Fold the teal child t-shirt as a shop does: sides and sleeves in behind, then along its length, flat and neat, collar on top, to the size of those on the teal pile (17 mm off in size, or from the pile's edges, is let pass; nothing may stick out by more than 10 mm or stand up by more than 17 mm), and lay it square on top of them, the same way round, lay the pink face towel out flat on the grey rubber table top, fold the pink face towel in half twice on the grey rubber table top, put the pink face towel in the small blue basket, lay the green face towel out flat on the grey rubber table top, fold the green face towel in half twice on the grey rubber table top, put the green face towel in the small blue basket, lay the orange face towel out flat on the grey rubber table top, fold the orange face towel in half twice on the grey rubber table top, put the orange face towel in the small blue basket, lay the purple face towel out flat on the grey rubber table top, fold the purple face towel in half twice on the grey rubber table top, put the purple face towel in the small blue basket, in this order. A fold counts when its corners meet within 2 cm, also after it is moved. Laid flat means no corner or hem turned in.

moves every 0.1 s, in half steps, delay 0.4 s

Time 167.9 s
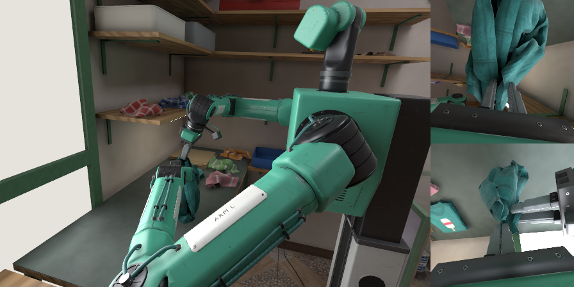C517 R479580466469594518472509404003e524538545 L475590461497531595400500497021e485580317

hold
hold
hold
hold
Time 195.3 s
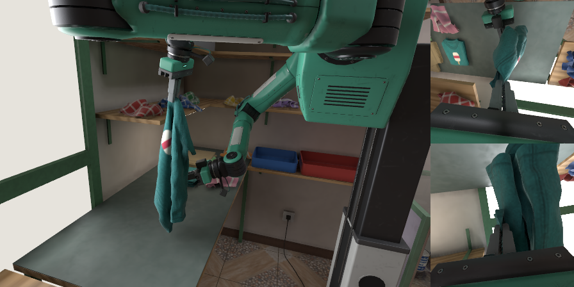C517 R475595451406534508492500400003e546542532 L472523442482596524456514411003e465479338

R508492507500494500500
R515484516500488500500
R520476525500482500500
R525472532500476500500
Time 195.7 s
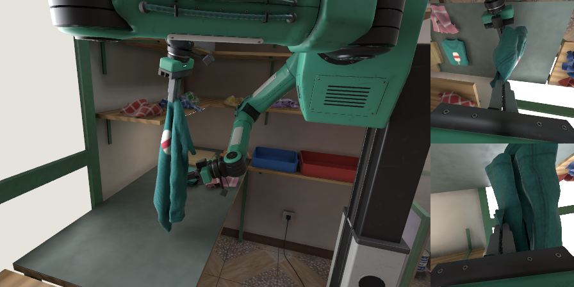C517 R475595451406534508492500400003e546542532 L472523442482596524456514411003e465479338

R526470533500474500500
R526470533500476500500
R520474525500482500500
R515484516500488500500
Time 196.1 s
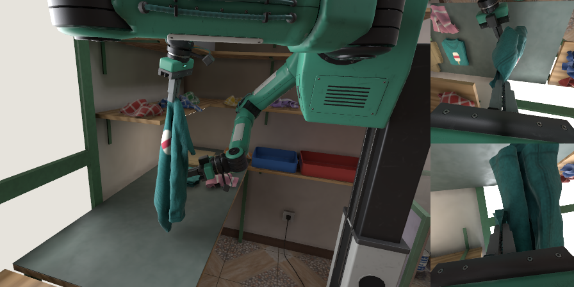C517 R477592454406534500500500400003e548538538 L472523441482596524456514411003e465479338

R509490505e501482514
R504496499500498500500
R500498497
hold
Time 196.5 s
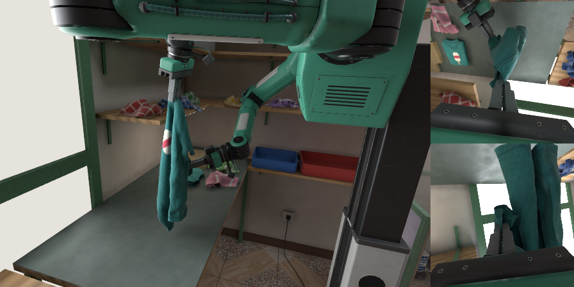C517 R482586461408535484517500401003e554527552 L472523442482596523456514411003e465479338

hold
hold
hold
R508486507500492500500 L502498496500506500500
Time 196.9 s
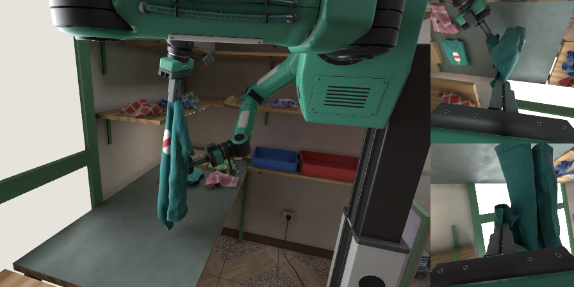C517 R483585462408535481520500402003e555525553 L472523442482596523456514411003e465479338

R514470517500482500500 L504498492498514501500
R519456528500474500500 L504498489497522502500
R521448534500470500500 L506498488495528504500
R521446534500468500500 L505498486495530504500
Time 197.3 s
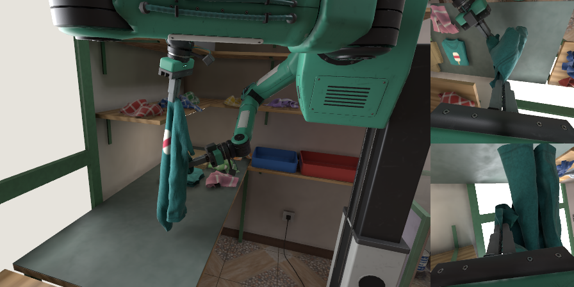C517 R483585462408535481520500402003e555525553 L472523442482596523456514411003e465479338

R519448531500466500500 L505498486495530504500
R517452528502466499500 L505498486495530504500e503492490
R517458525502466499500 L503498485495530504500
R513462520500466500500 L503498485496530505500
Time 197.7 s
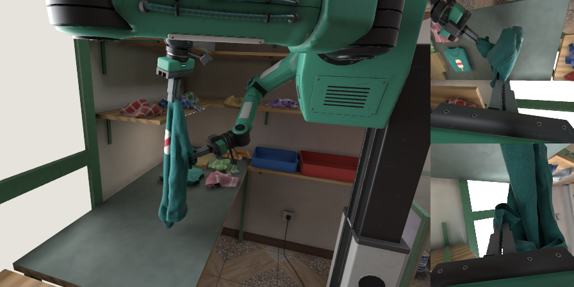C517 R486578467412535468534500406003e562513564 L472523440484596524445512417003e466479336

R512470519502468499500 L506500485496528505500
R505482516505476496500e570542502 L504498489496522505500
R503486513503480498500e568562493 L503500490498518504500
R503480508498480501500 L504500492498516504500
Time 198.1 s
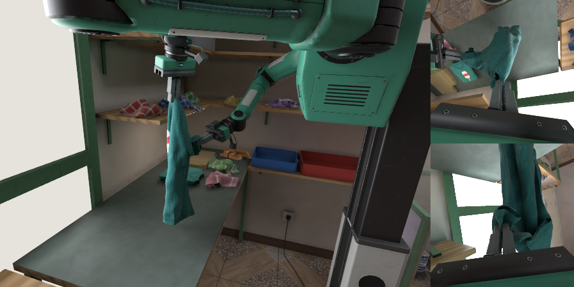C517 R490567475424535445559500419003e575499572 L473522437487596524425506434003e467477333

R501480512500480500500 L503498490498514504500
R497480515502476499500 L501500489499520506500
R492476516502470499500 L503500488498526507500
R492476516502468499500 L503500488498528507500
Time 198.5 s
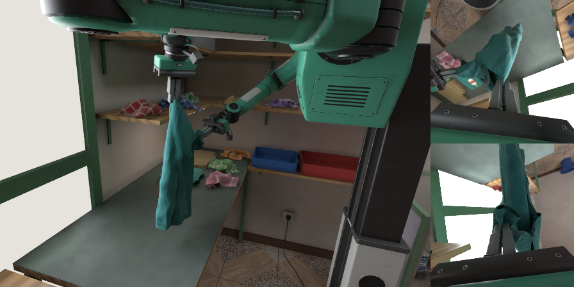C517 R491562479437537432574500432003e590505573 L473523435488596524414502449003e467478331

R497476515502468499500 L503500488498528507500
R501476512502468499500 L505500486496528508500
R504474512504470499500 L506500488496526508500e501490489
R505478514516482501500 L504500489499524508500
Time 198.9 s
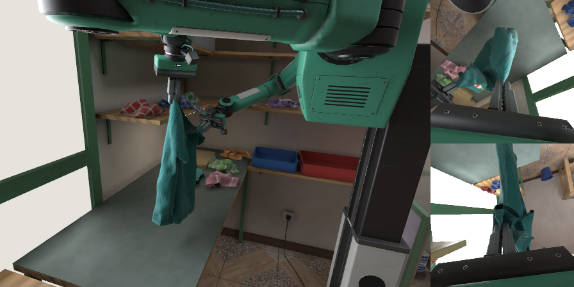C517 R490558483451538422585500447003e594509572 L473523434488596524407498462003e468478329

R504480512527496502500 L504498489501522507500
R507480509532502503500 L506498488501522507500
R509478511532504503500 L504498489502522509500
R509480511532504503500 L504498489502520509500
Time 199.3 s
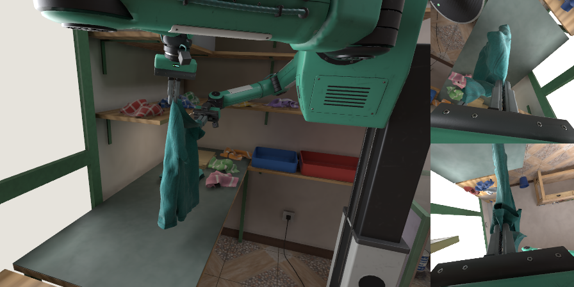C517 R490553486471540413595500469003e589510572 L474524431488596524402492483003e469477326

R507480512534504501500 L504500489500520510500
R507478509532504503500e489466506 L503500490500522510500
R511478507532504503500 L504500492501522507500
R513478507532504503500 L505498491501520507500
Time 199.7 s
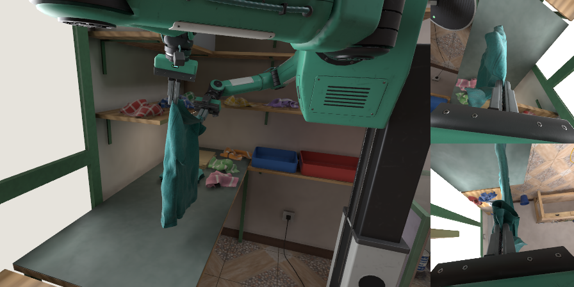C517 R491549489471558424595509470003e589501574 L474524430486595527401486500003e470477323

R515480506531504504500 L505498491502520509500
R512484503525502503500 L504498492501516507500
R510486500517502502500 L504500495501510504500
hold
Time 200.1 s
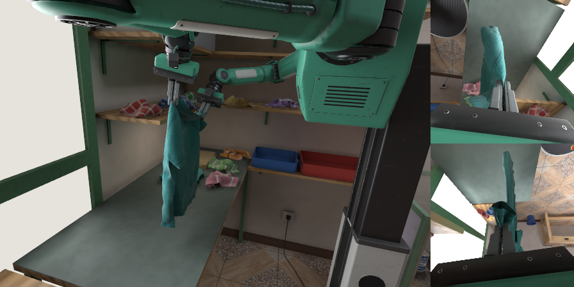C517 R492545492468574441594518471003e588494576 L475524428485594529403479515003e471477320

R502496499503500500500
hold
hold
hold
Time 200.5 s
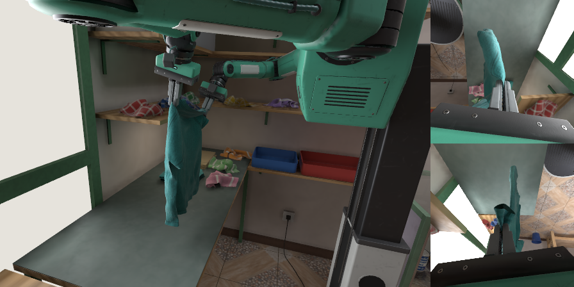C517 R494542493465583456593525473003e586491576 L475524427484593532407475526003e472477318

hold
hold
R503498498 L503498498
hold
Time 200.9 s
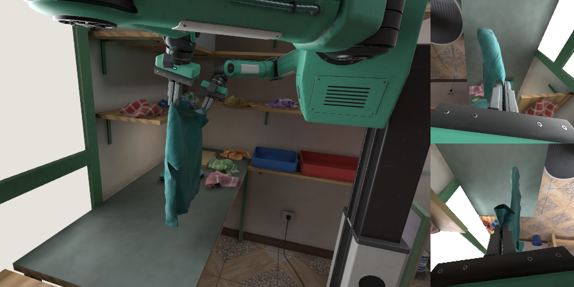C517 R494542493465584458593526473003e586491576 L475524427484593532407474527003e472477317

hold
hold
hold
L503498498
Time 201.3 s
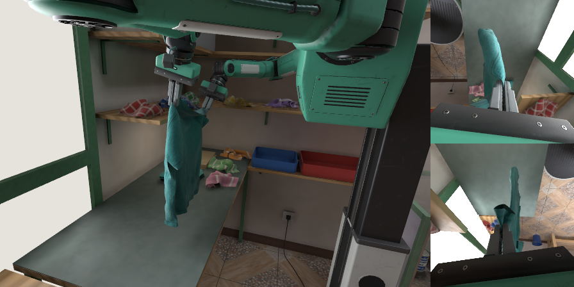C517 R495541493465584458593526473003e586491576 L475524427484593532407474527003e472477317

hold
hold
hold
hold
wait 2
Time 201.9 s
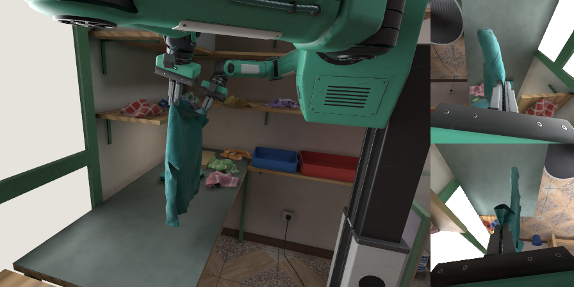C517 R495541493465584458593526473003e586491576 L475524427484593532407474527003e472477317

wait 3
B498500500
B496500500
B495500500
hold
R503498498
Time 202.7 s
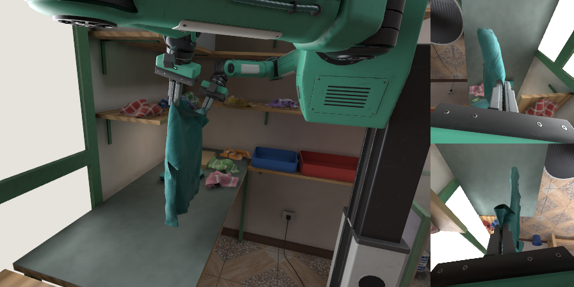C517 R495541493465584458593526473003e586491576 L475524427484593532407474527003e472477317

B499500500
B498500500
B496500500
B495500500
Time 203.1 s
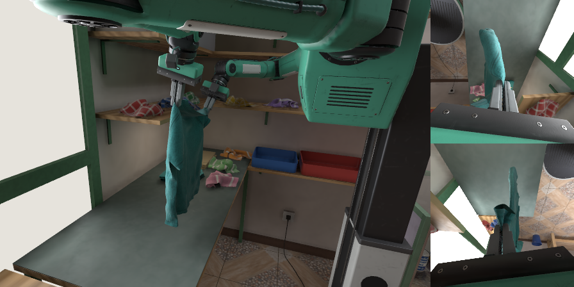C517 R497541493464584458593526473003e588491576 L477524426484593532407474527003e474477317

B495500500
B494500500
B493500501
B493500501
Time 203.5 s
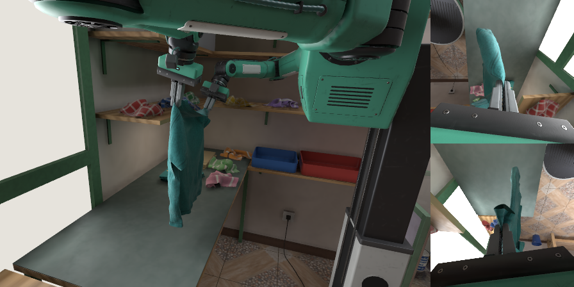C517 R497542493465584458593526473003e588491576 L477524426484593532407475527003e474477317

B492500500
B491500500
B491500500
B491500500
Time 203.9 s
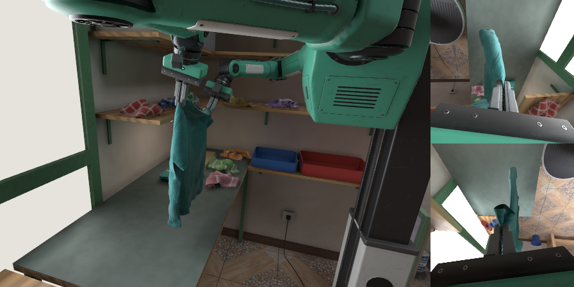C517 R500541492465584458593526473003e591491575 L480524425484593532407474527003e477477316

B490500500
B489500500
B489500500
B490500501
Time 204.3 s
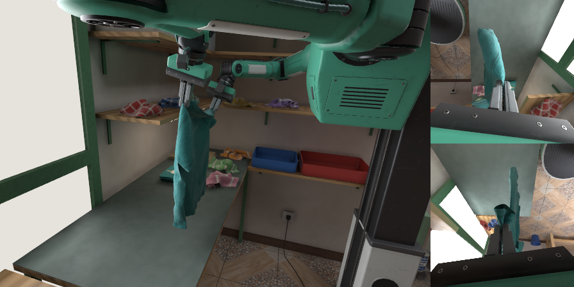C517 R502542491465584458593526473003e594491574 L483524424484593532407475527003e481477315

B490500501
B489500500
B489500500
B490500500
